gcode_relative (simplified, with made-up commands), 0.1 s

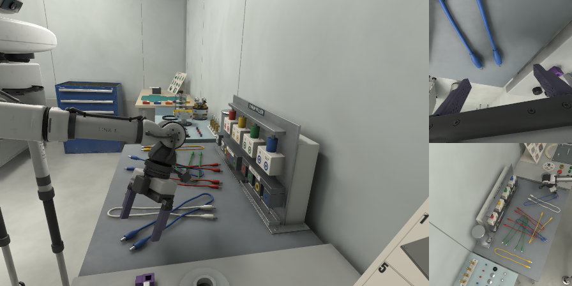R 708 -215 864, -22 -36 -91, 86 -52 0, 110. Base. Camera 926 -680 1240, -10 94 -32, 99 13 5

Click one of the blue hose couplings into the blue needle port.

G91 G1 X0.6 Y-0.2 Z-0.9 A0.1 B-0.1 C0.1 S70.0
